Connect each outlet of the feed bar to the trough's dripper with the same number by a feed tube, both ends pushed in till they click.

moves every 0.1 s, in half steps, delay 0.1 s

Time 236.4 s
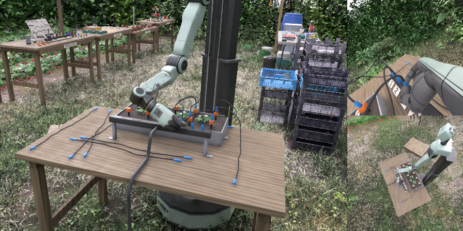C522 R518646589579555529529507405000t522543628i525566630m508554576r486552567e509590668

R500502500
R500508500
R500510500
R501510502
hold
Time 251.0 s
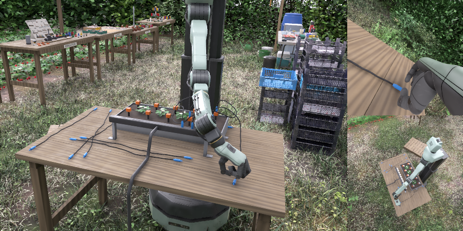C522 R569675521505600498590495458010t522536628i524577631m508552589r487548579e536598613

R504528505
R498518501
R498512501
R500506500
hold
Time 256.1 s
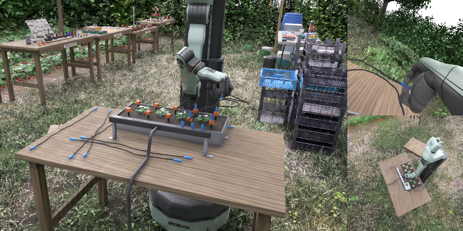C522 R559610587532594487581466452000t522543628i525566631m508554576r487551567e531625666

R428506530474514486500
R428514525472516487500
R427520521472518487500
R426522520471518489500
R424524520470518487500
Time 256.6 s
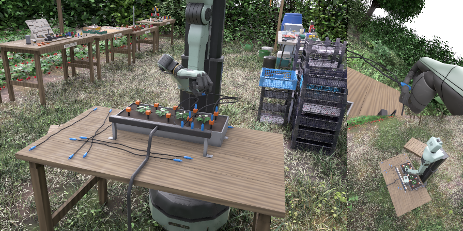C522 R540611594541582460567443453000t522543628i525566631m508554576r487551567e537626686

R423524521468518488500
R419526522468520486500
R417526523468522486500
R423524521468520488500
R453516512481512494500
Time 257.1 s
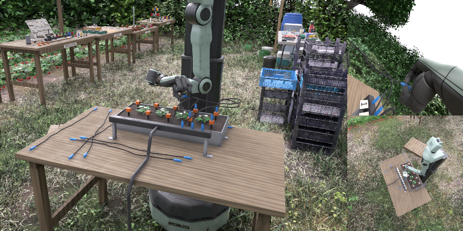C522 R518616599541559430550421463000t522543628i525566631m508554576r487551567e547625691

hold
hold
hold
hold
hold
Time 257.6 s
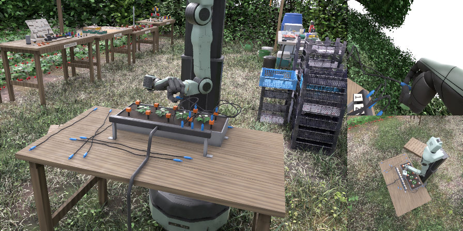C522 R512618601538551423546417468000t522543628i525566631m508554576r487551567e548625690

R497500499
hold
R499500498
hold
hold
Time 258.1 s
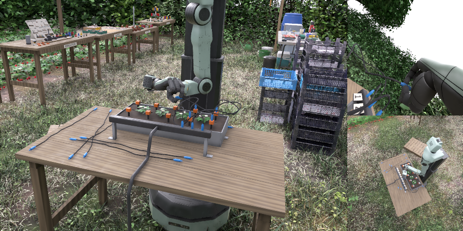C522 R512618600538551423546417467000t522543628i525566631m508554576r487551567e548625690

Rt504522488i505477483m500500499r500501500
hold
hold
hold
R501500496 B499500498
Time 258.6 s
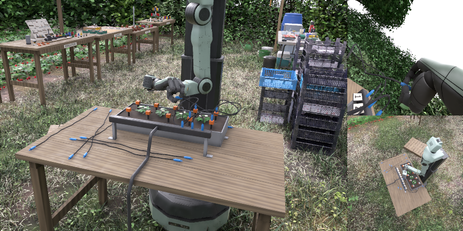C522 R512618600538551423546417467000t522543628i525566631m508554575r487552567e548625690

R502500493499498498500 B497500496
R501500491 B495500494
R500498489500498500500 B494500493
R504498486 B493500491
R504500482500498500500 B491500489
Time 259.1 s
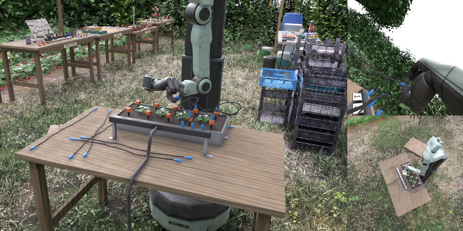C522 R511618600538551423545417467000t522543628i525566631m508554575r487552567e546626691

R505500477500496500500 B490500487
R507500476500496500500 B489500486
R508500474500496500500 B488500485
R509500471500496500500 B487500484
R512500468500494500500 B487500483
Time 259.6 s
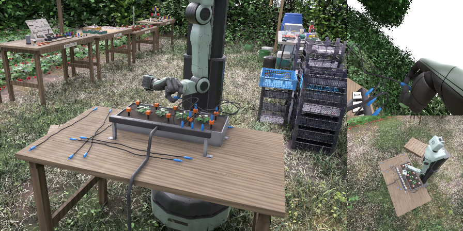C522 R510618601537551423545417467000t522543628i525566631m508554575r487552567e544626695

R513500466500494500500 B486500482
R513498466500494500500 B485500481
R513498466498494501500 B484500481
R513500464498494501500 B484500480
R515500463500492500500 B484500479
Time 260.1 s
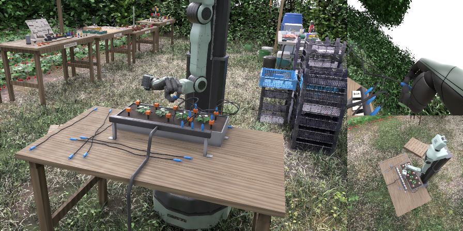C522 R509618601537551422545417466000t522543628i525566631m508554575r487552567e540626700

R514498461500492500500 B484500479
R516500461500494500500 B484500480
R518500462500494500500 B484500480
R519500464500492500500 B484500480
R517498464500492500500 B485500480
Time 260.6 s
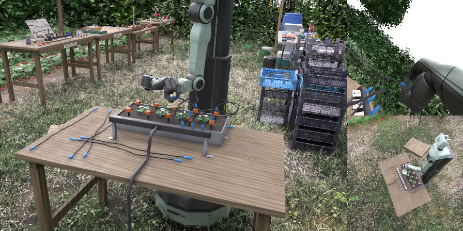C522 R508618601536551422544417466000t522543628i525566631m508554575r487552567e537626705

R515500465500492500500 B485500481
R515500465500492500500 B486500482
R518500466500494500500 B487500483
R518498468500494500500 B488500485
R517500471500494500500 B488500486
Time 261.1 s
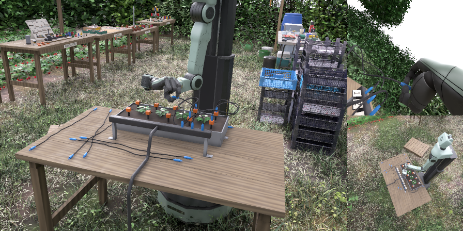C522 R508618602536552422544417466000t522543628i525566631m508554575r487552567e535626708

R516500473500494500500 B489500487
R513500476498494501500 B491500488
R512500481500496500500t505521489i505477483 B492500490
R513500483500496500500 B493500492
R514500485500496500500 B495500494
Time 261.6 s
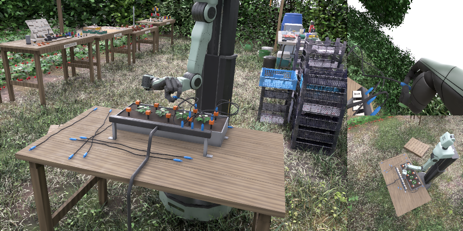C522 R509618602537551423545417466000t522543628i525566631m508554575r487552567e534625710

R512500487500496500500 B496500496
R509500490 B497500498
R509500495500498500500
R508500497
R504500499
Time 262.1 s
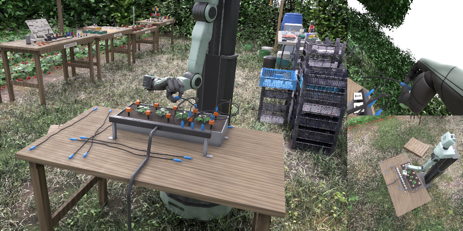C522 R511618601538551423546417467000t523543628i525566631m508554575r487552567e534625710

hold
hold
R481508500506496504500
R460516499512492509500
R444522498517488513500
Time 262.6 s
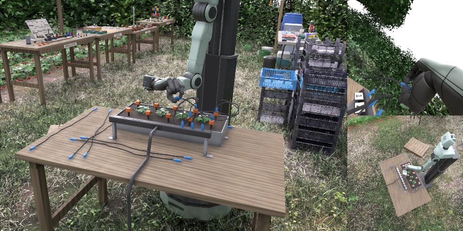C522 R511619601538553424547418466000t523543628i525566631m508554575r487552567e533624709

R435526497523486517500
R427530498525486523500
R422536502528486526500
R418538501531486527500
R417540500531486529500
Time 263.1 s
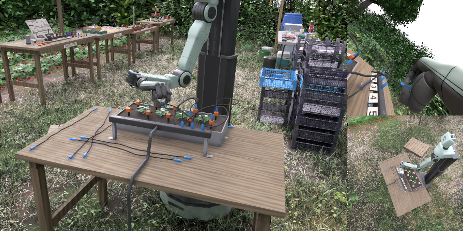C522 R492628601535574443565436458000t523543628i525566631m508554575r487552567e515617696

R423542498532486531500
R431540497533486529500
R439536494533486527500
R444534492533486527500
R454532491531486523500
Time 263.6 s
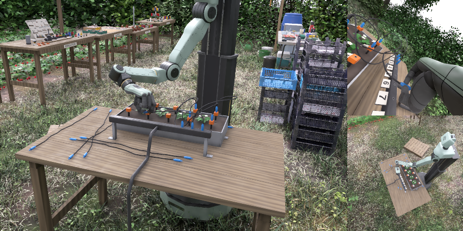C522 R471641602520594472584469455000t523543628i525566631m508554575r487552567e497603681

R464528487528486520500
R473524484522488515500
R482518485517490511500
R492510490509494507500
hold
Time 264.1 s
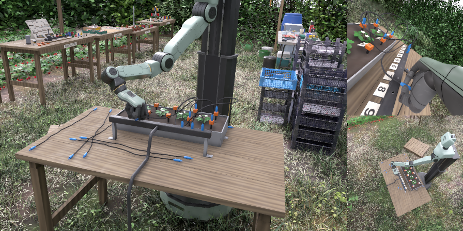C522 R460649600506600497592493462000t523543628i525566631m508554575r487552567e489586667

hold
hold
hold
hold
hold
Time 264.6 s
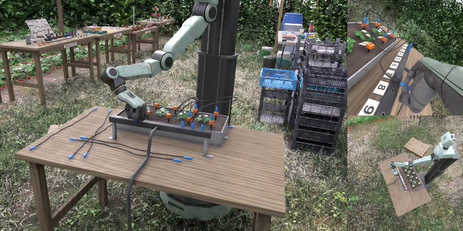C522 R460649599505600499593495462000t523543628i525566631m508554575r487552567e489586666

hold
hold
R497510497t503520491i505478484
R492518496t502516493i504482487
R495514498t502512495i504485489
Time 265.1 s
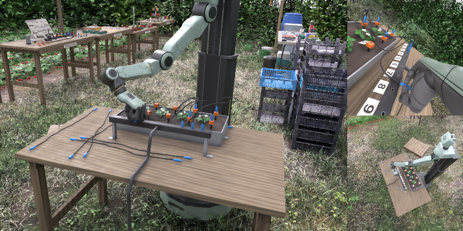C522 R460650599505600498593495462000t523543628i525566631m508554575r487552567e488585666

R497510499t502510496i503486491
R500508500t502509497i503488492
R500510500t501508498i502489493
R500512500
R501514502t501507498i500490494
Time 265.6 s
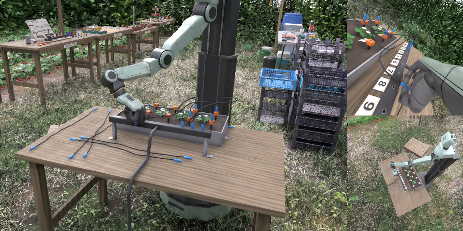C522 R459652598505600499593495462000t523541629i525566630m508554575r487552567e487582664

R501514504i502491494
R501512504
hold
Ri502491495
hold
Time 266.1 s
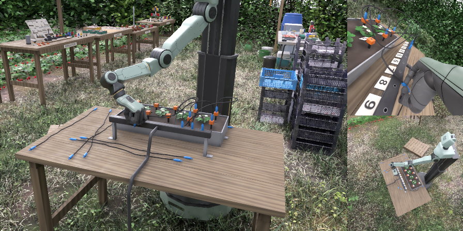C522 R459654598505600499593495462000t523541629i525566630m508554575r487552567e487582664

hold
hold
Rt501507497
R501506504t502514494i502486491m500500502r500499501
R501508504t503522489i504480486
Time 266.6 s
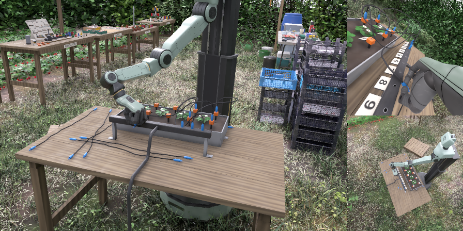C522 R459654598505600498593495462000t523541629i526566630m508554575r487552567e487582664

R501512504t504524487i504477484m500500501
R501516504
R503516501m500500499r500501499
R503518501
R503516501
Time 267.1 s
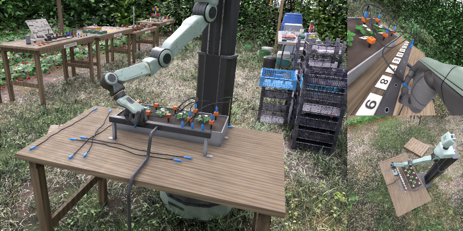C522 R459656598505600499592495462000t523542628i525566630m508554576r487552568e486581664

hold
R501506497
R499494490
R497478486
R499460490
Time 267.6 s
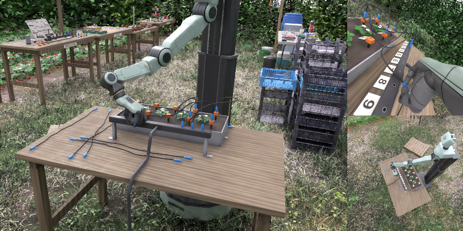C522 R459654597505600499593495462000t523542629i525566630m508554576r487552567e486579663

R500450494497506499500
R503452497496514495500
R511456496503522490500
R519460493516526484500
R530464487524528479500
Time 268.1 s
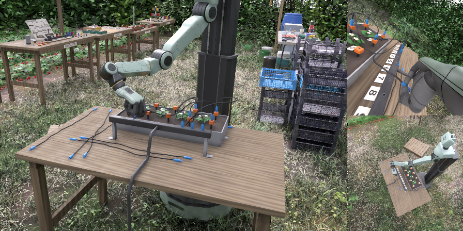C522 R461641595509600499587491451000t523542629i525566631m508554576r487552567e488584665

R540470480529530475500
R548474479531530472500
R551478482530530470500
R553484488530530470500
R552488490527528469500
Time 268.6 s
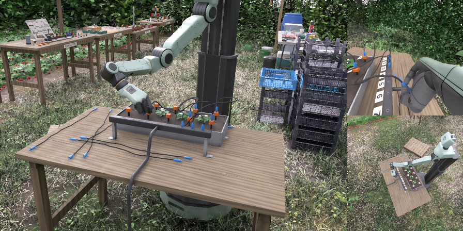C522 R474633591537591520566490426000t523542629i525566631m508554576r487552567e488580661

R554496496527528467500
R554504502527528467500
R551514505525528468500
R546520505522528467500
R538528506520528467500
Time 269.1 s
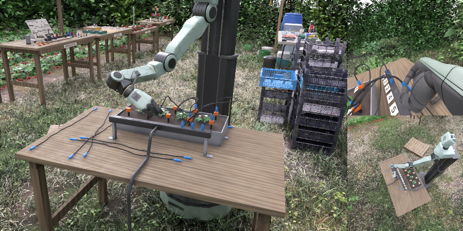C522 R490633591568568527541495409000t523542629i525566631m508554576r487552567e493587664

R525536506519526470500
R514536504516522473500
R507534502512518479500
R503524501508512487500
R501510502504506494500
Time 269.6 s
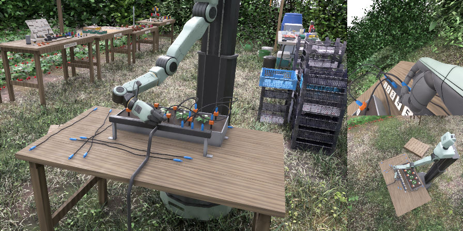C522 R496641592587545519521502402000t523542629i525566631m508554576r487552567e495593668

hold
R500500500
hold
hold
hold
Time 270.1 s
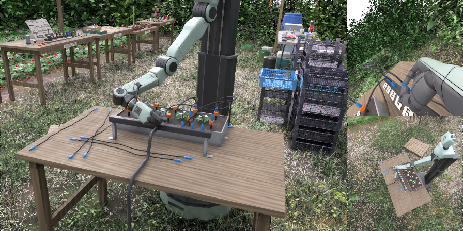C522 R496642592588543518519503402000t523542629i525566631m508554576r487552567e494593669

hold
hold
hold
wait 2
R520498502498500501500
R542500504
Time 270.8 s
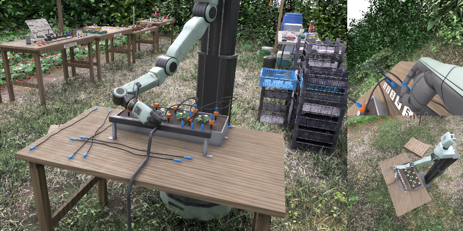C522 R496642592588543519519503402000t523542629i525566631m508554576r487552567e495593669

R553508505497498499500
R548512504497498499500
R528514501
R507512502
hold
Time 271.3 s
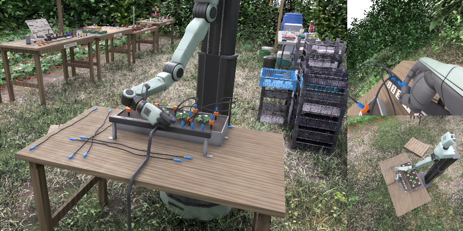C522 R507644593588544519520501402000t523542629i525566631m508554576r487552567e504602674

hold
R500500500
R502500499
hold
hold
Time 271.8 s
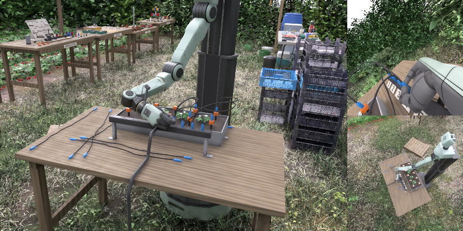C522 R507645593588544519520501402000t523542629i525566631m508554576r487552567e504602674

R502502499
R504504499
R502506499
R500508500
R498510501
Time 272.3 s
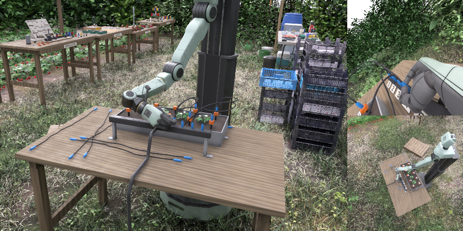C522 R508645593588544519520501402000t523542629i525566631m508554576r487552567e504602673

R499514503
R499514503500500500500
hold
hold
R500506500
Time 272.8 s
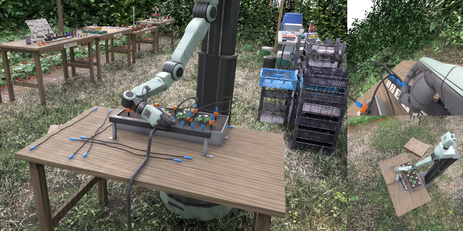C522 R507646593588544518521500402000t524542628i525566630m508554576r487552567e503601673

R500498500
R500496500
R500494500
R501494502
R503498501
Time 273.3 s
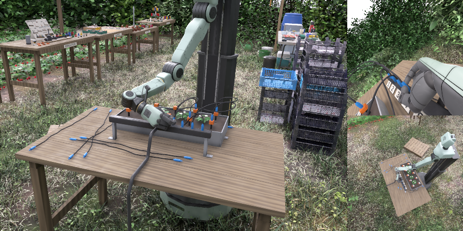C522 R507645593588544518520500402000t523542629i525566631m508554576r487552567e504602673

hold
hold
R500504500
R501510502
R501512502t502524487
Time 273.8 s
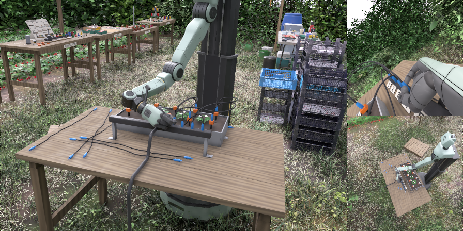C522 R508645593588544519520500402000t523542629i525566631m508554576r487552567e504602673

R501514502
hold
R498514501
hold
Rt502524486i505478485
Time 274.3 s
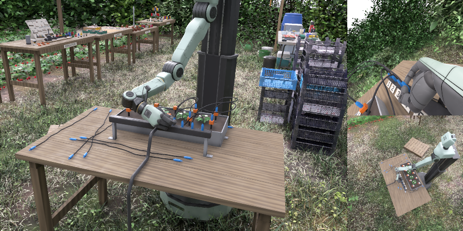C522 R508646593588544518521500402000t524542629i525566631m508554576r487552567e503602673

hold
hold
hold
R501506502
R501500502
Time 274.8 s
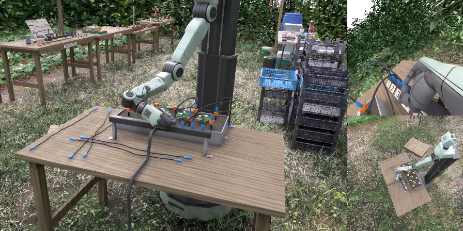C522 R508646593588544518521500402000t524542628i525566631m508554576r487552567e503602673

R500496500
R500494500
hold
hold
R502500499
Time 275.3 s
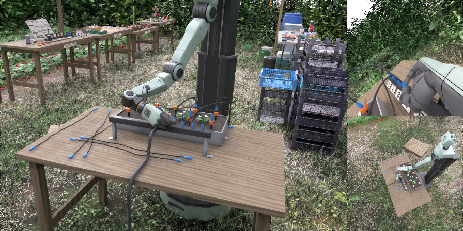C522 R507645593588544518520500402000t522543629i525566631m508554576r487552567e504603674

hold
hold
hold
R502500499507504502500
R504500499511506502500
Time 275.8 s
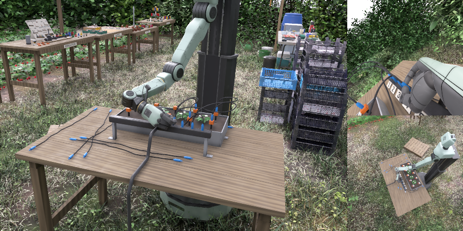C522 R508645593588544518520500402000t521543628i525566631m508554576r487552567e504603674

R504502501509504501500
R502504499
R500506500
R500506500
R498510501
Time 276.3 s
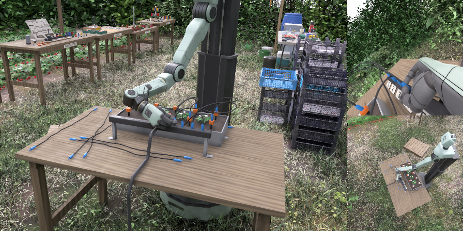C522 R508645593588544519517507402000t521543628i525566631m508554576r487552567e506604675

R499514503t505523486
R499514503
hold
hold
hold
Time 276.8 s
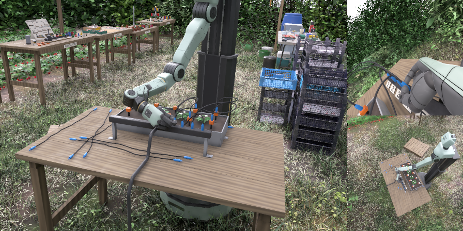C522 R508646593588544518518506402000t523543628i525566631m508554576r487552567e505603674

R499506503
R499498503
R500496500
R500494500
hold
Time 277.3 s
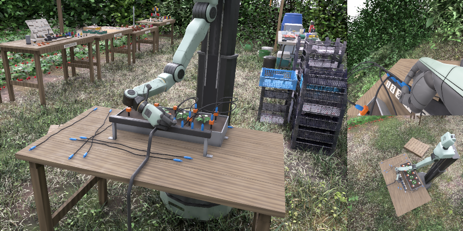C522 R508645593588544519517507402000t522543628i525566631m508554576r487552567e506604675

R502498499
R502500499
hold
hold
R497500503
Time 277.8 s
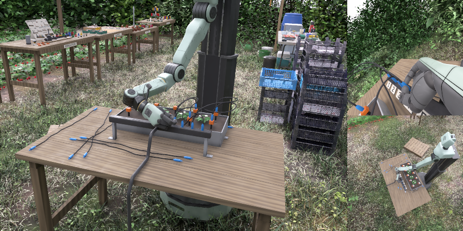C522 R508645593588544519517507402000t522543628i525566631m508554576r487552567e506604675

R495502504
R497504503
R498504501
R500504500
R500506500
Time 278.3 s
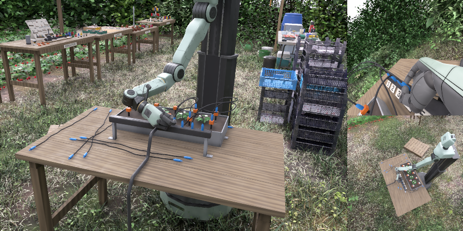C522 R508646593588544519517507402000t522543628i525566631m508554576r487552567e505604675

R501508502
R499508503t505523487i505478484
R499506503
hold
R498506501
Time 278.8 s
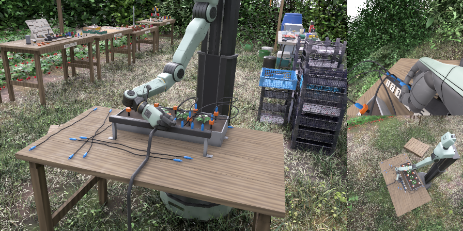C522 R508647593588544519518506402000t523544628i525566631m508554576r487552567e505604675

hold
hold
hold
R494506500
R491508499
